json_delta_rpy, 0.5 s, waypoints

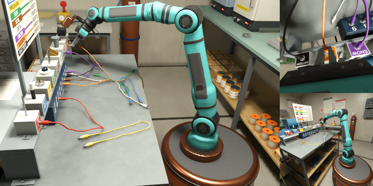R 829 -366 975, 63 2 -77, -3 100 1, 13. Base. Camera 594 1147 1521, -10 -86 -51, -99 10 4

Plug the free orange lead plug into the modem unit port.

{"arm": {"position": {"x": 13.5, "y": 1.5, "z": 1.7}, "rotation": {"roll": -0.3, "pitch": 1.4, "yaw": 0.2}, "grip": 0.00}, "base": {"forward": 0.1, "left": 0.0, "turn_left": 0.0}}
